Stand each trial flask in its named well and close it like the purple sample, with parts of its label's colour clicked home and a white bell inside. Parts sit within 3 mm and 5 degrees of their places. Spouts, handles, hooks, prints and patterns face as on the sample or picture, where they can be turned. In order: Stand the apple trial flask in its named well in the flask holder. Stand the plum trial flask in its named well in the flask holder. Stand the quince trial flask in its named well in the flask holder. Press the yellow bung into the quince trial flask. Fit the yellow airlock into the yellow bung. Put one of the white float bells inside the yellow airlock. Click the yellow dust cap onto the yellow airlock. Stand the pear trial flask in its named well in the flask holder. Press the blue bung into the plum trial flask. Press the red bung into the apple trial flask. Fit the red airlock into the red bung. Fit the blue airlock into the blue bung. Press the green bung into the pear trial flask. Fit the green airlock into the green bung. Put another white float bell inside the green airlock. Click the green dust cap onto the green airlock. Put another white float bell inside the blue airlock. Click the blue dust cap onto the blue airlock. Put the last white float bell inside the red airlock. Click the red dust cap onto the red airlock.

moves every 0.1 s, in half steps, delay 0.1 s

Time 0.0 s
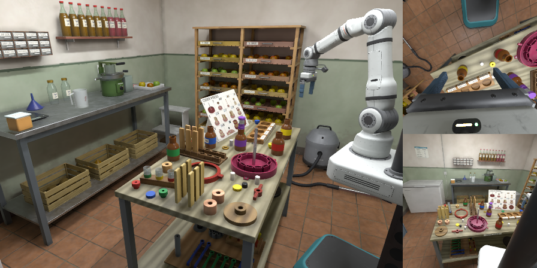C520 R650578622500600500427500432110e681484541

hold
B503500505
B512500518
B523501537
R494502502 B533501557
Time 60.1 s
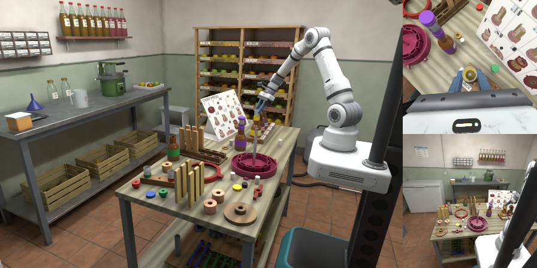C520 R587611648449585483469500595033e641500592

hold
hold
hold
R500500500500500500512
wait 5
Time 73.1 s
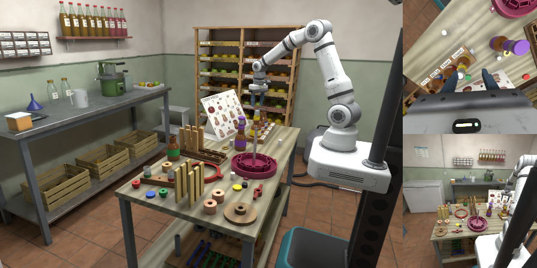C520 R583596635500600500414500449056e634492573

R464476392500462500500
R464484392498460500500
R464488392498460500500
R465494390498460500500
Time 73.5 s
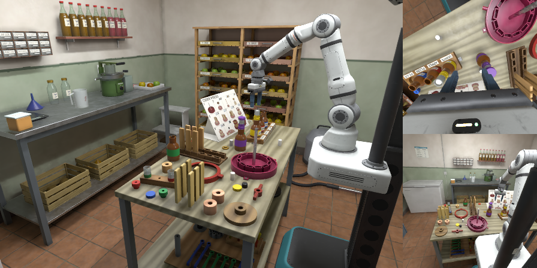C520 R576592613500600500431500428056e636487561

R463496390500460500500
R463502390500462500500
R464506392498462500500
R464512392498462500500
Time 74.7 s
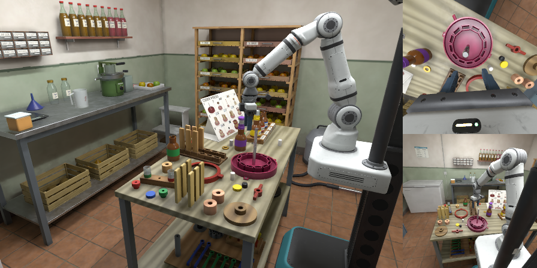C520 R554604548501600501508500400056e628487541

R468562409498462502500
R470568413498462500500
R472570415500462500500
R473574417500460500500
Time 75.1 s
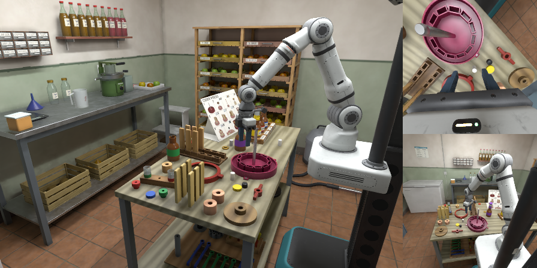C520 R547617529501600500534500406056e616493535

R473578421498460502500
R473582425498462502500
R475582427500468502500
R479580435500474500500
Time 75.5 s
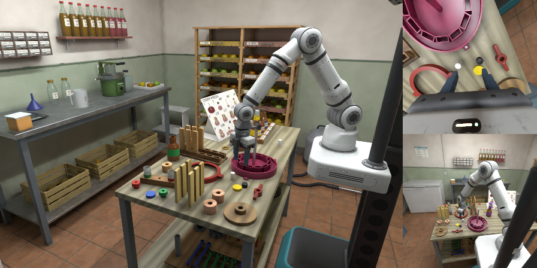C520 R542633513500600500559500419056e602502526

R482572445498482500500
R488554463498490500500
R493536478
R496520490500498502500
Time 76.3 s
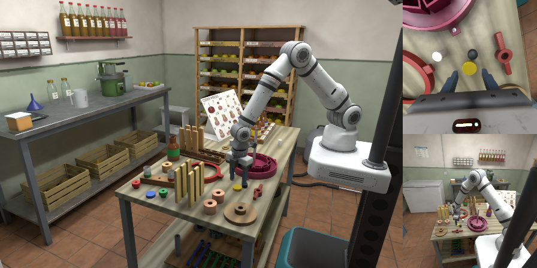C520 R538649502500600500568500427056e590514517

R500514502
R500528502
R500538502
R500538500
R500530500
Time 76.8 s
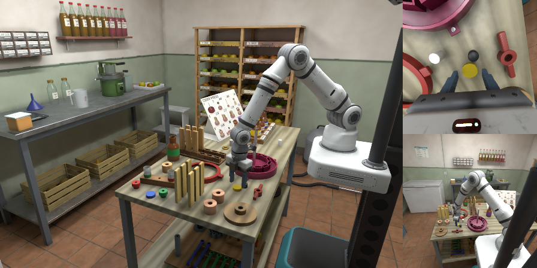C520 R538653502500600500568500427056e588517516

R500518500
R500508500
hold
hold
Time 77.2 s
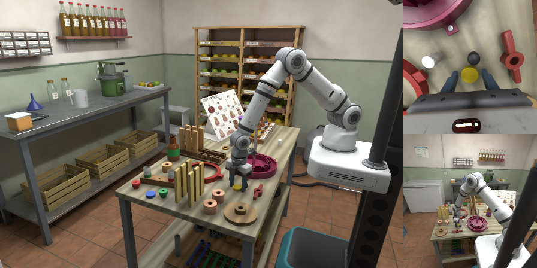C520 R538658502500600500568500427056e585520516

R500498500500500500477
hold
hold
R500500500
hold
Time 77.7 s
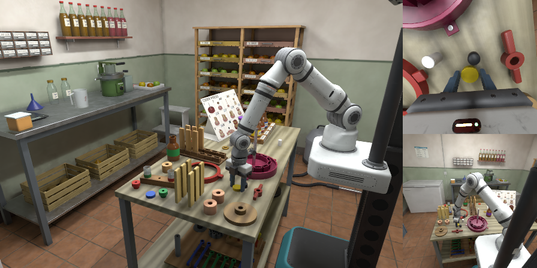C520 R538658502500600500568500427043e586520516

hold
hold
R500500500500500500492
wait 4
R496482502
R490462508
R477436519
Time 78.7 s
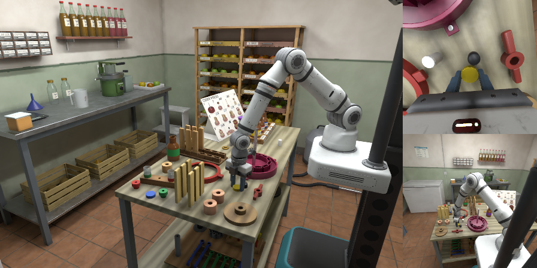C520 R538657502500600500568500427040e586520516

R467424533
R458414546
R458412554
R461412560
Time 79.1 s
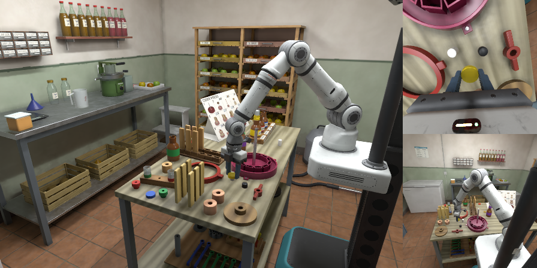C520 R531642508500600500568500427040e591513521

R465416567
R471420573
R479424579
R488428586
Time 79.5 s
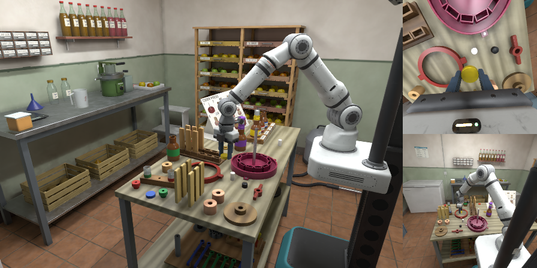C520 R524625522500600500568500427040e596507530

R496434590
R506442596
R516450599
R528458601
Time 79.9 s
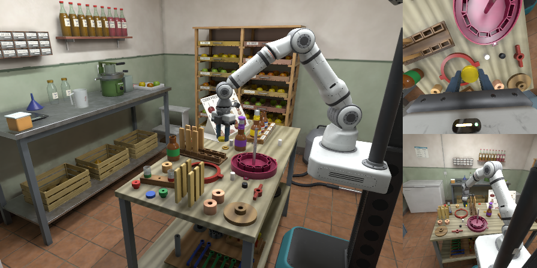C520 R523611540500600500568500427040e601502539

R536466602
R540472602
R544476600
R548482600
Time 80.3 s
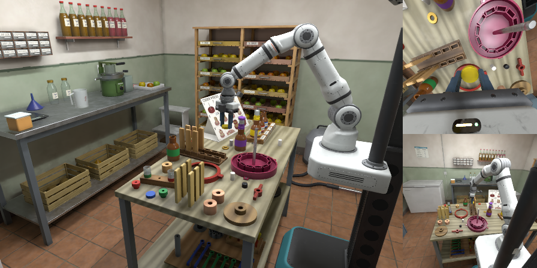C520 R530604561500600500568500427040e609497547

R552486600
R554488598
R554490598
R558492597
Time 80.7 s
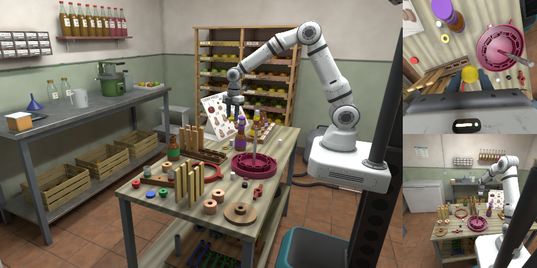C520 R540600582500600500568500427040e616494554

R560494597
R560496595
R562498595
R562498595
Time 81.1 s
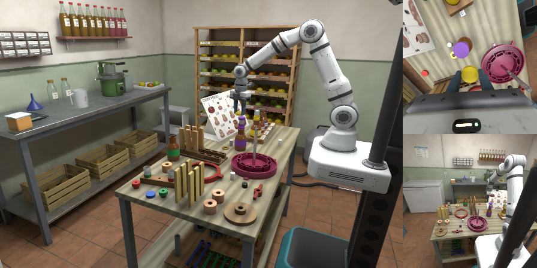C520 R553599601500600500568500427040e622493561

R564498593
R564500593
R564500593
R564498593
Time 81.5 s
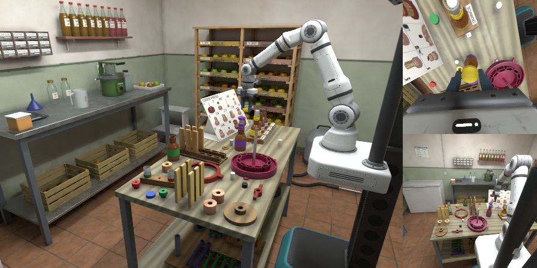C520 R566599620500600500568500427040e626493568

R564494591
R557492580
R547490566
R530492543
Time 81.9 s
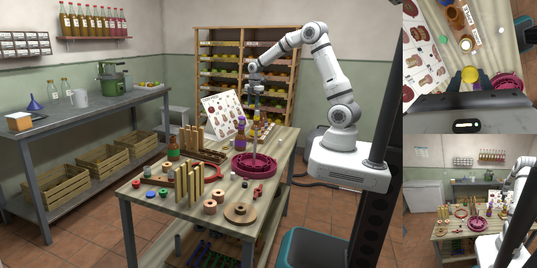C520 R579598639500600500568500427040e630494576

R517496523
R506502508
R502504500
R500504498
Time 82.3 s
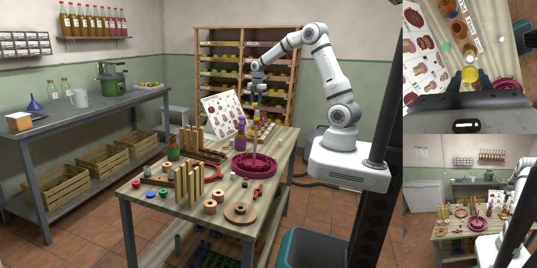C520 R583597645500600500568500427040e632495578

hold
hold
hold
R510508508
R519520515
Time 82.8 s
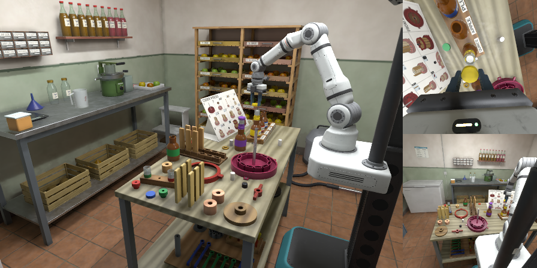C520 R583598645500600500568500427040e632495578

R523530519
R519534515
R514532509
R506524504
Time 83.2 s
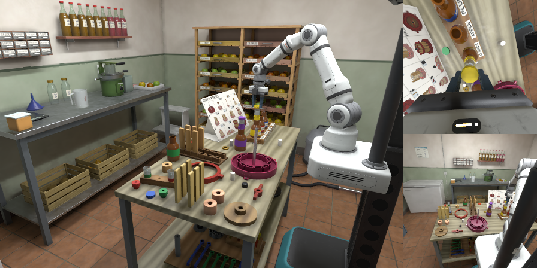C520 R587603648500600500568500427040e632497582

R500518500
R500514498
R500508500
hold
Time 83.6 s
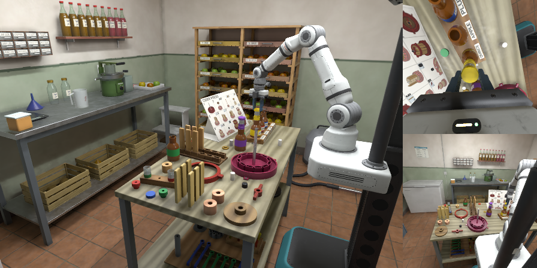C520 R588607648500600500568500427040e631498583

R500504500
hold
R500506500
R500512500
R500520500
R500530500
R500536500
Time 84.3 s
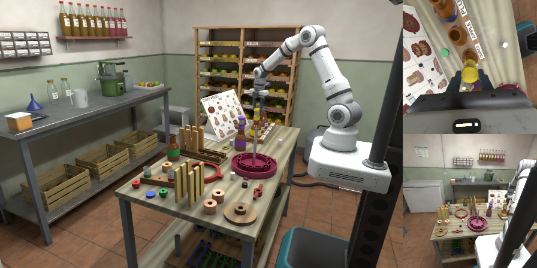C520 R588607648500600501568501427040e631498584

R500536500
R500532500
R500516498
R500504498
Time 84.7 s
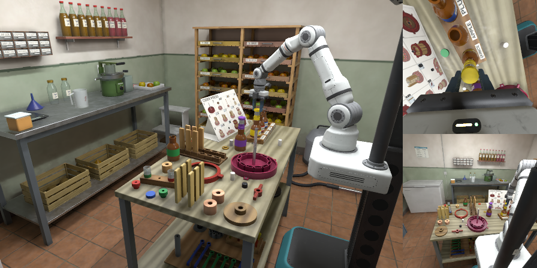C520 R588608648500600501568501427040e631498584

R500500500
hold
hold
R498496500
R498494500
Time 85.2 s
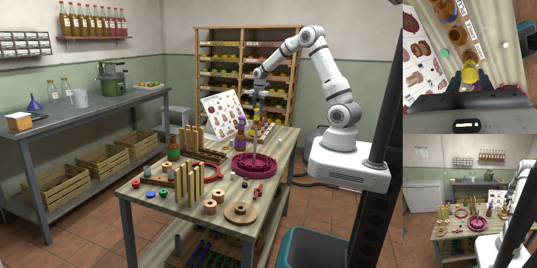C520 R588608648500600501568500427040e631498584

R498492500
R498494500
R500500500
R500506500
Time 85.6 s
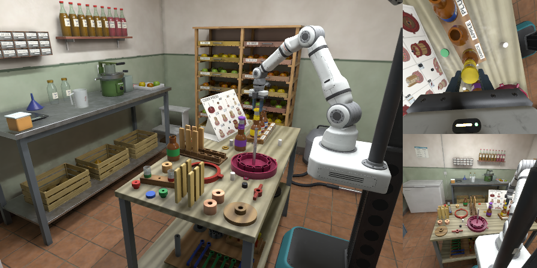C520 R587608648500600500568500427040e631498584

R500506500
hold
hold
R500506500500500500512
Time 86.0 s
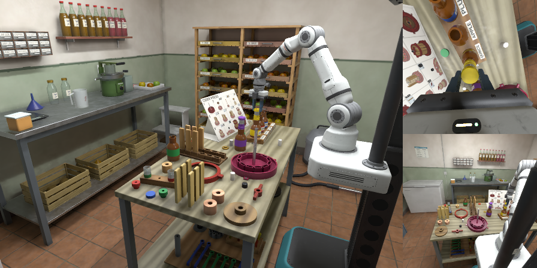C520 R587608648500600500568500427040e630498584

hold
hold
hold
hold
hold
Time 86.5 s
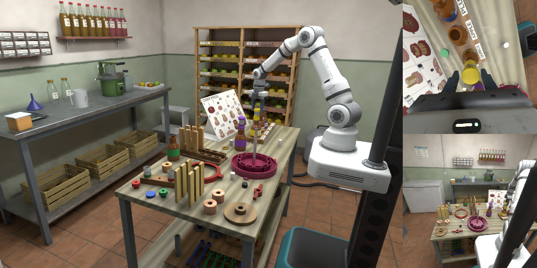C520 R587609648500600500568500427052e630499584

R500482500
R500460500
R500432500
R500416500
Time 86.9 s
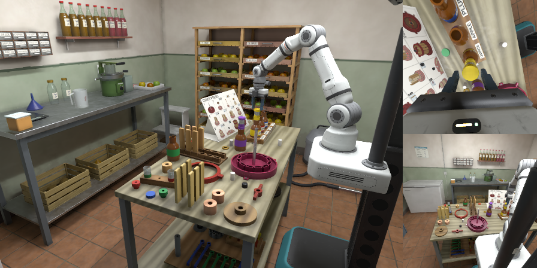C520 R587604648500600500568500427052e631497583

R500406500
R500408500
R500424500
R500446500
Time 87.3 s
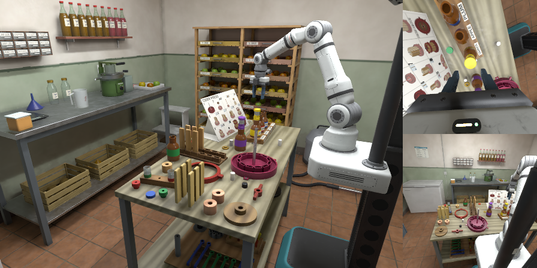C520 R587585648500600501568500427052e635493577

R500472500
hold
hold
hold
B500500502
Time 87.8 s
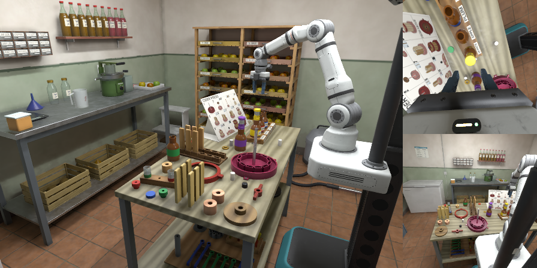C520 R587580648500600500568500427052e637492575

B498500506
B496500514
B494500524
R500500498 B492500535
B490500544
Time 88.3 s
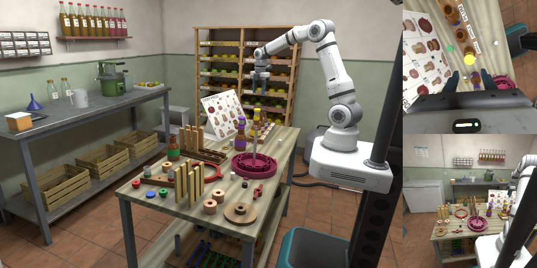C520 R587580646500600500569500428052e637492574

R498500498 B488500554
B486501562
B485501572
R498500498 B483501582
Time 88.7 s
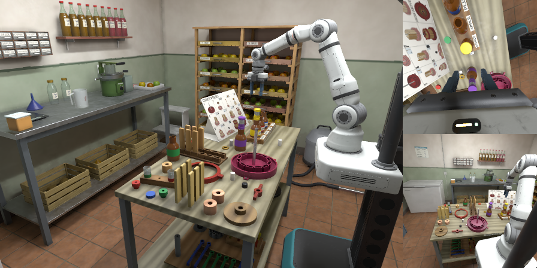C520 R581580636500600500576500435052e638492569

R498500498500498500500 B482501591
B481502600
B479502608
R498500500 B477502617
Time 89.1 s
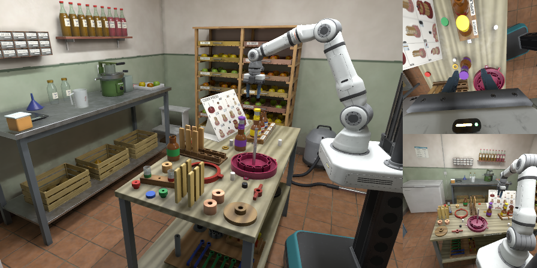C520 R572580618500600500585500448052e639492560

R502500500 B476503624
R500500498 B477504632
B476503642
R500498500 B475503646
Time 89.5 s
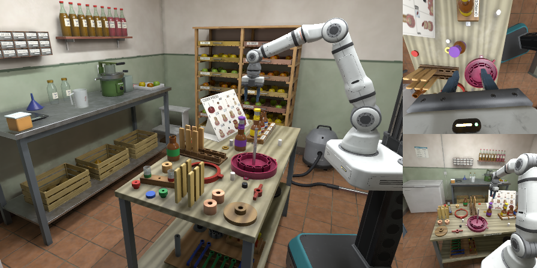C520 R566580593500600500594500466052e643492550

B477506646
R496502496 B478506650
B476503655
B477505651
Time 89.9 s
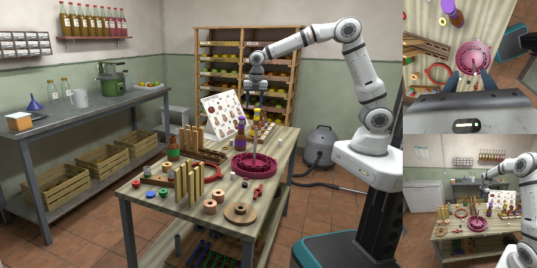C520 R563580561500600501599500490052e649492539

B478508645
B476505646
B475505646
B478511632
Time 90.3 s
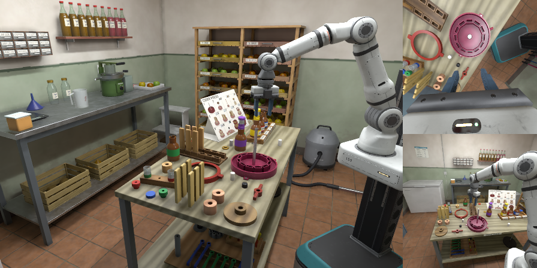C520 R568581527500600501599500516052e656492528

B479510628
B478508627
R501496514498500500500 B481512617
B481513608
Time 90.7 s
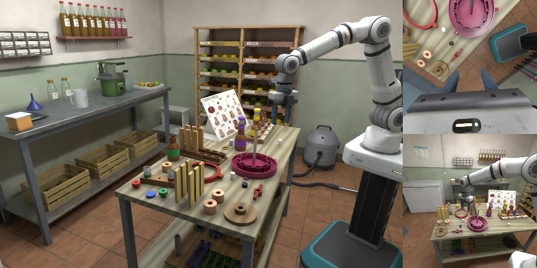C520 R580580501500600500592500538052e665492521

B480511604
B483514596
B485516585
R500502494 B485514577
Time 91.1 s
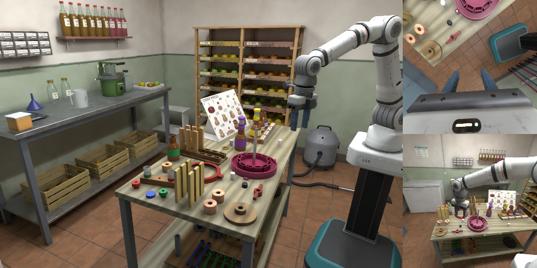C520 R592580482500600500584500554052e673492516

B487515568
B490518555
R500502494 B492518546
R496500502500502500500
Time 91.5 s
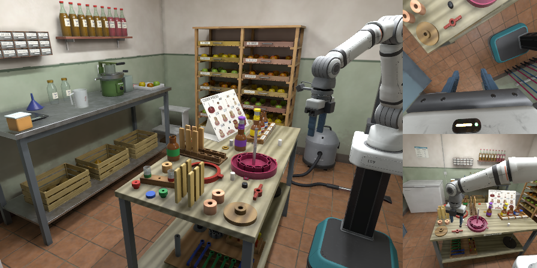C520 R602580469500600500578500563052e678492513

hold
hold
R500502500
R500500506
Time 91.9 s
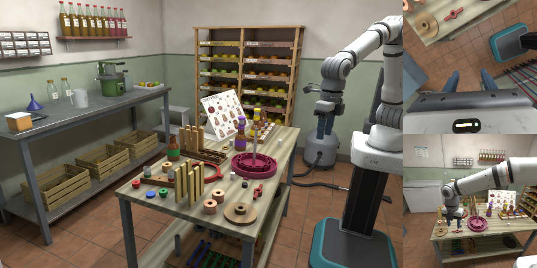C520 R605580464500600500575500566052e680492512

hold
hold
hold
hold
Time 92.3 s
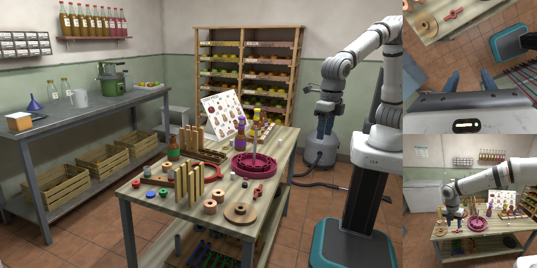C520 R605580465500600500575500566052e680492512

B501500500
B503500500
B507500500
B511500499
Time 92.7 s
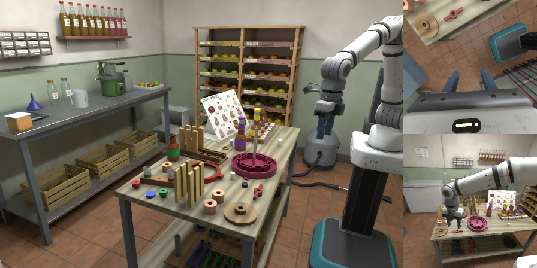C520 R605580464500600500575500566052e680492512

B516500498
B520500497
B525500497
B530500496
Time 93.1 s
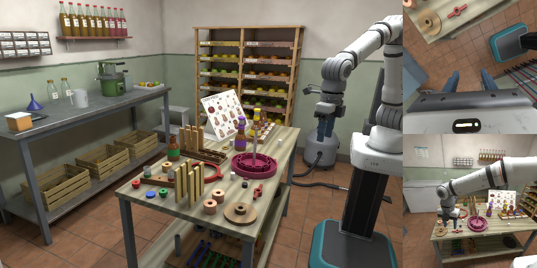C520 R603580458500600500575500566052e677492506

B534500495
B537500495
B540499494
B544499494
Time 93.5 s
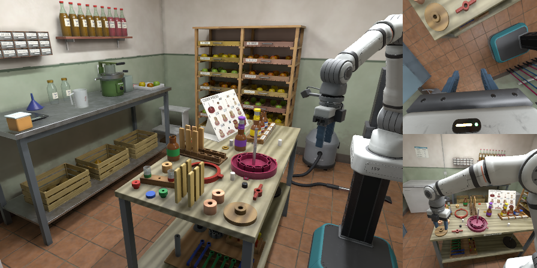C520 R597580446500600500575500567052e671492494

B547499494
B550499493
B552498493
B553498493
